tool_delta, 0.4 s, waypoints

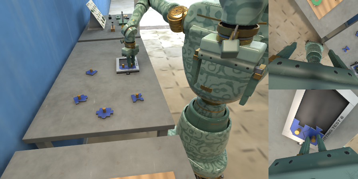R -38 481 929, 0 100 0, 65 0 76, 24. L 195 239 319, 0 100 0, -71 0 71, 110. Base. Camera 516, -2 59 81, 100 4 0

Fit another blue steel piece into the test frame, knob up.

R500500496500500500514 L500500500 B500500500
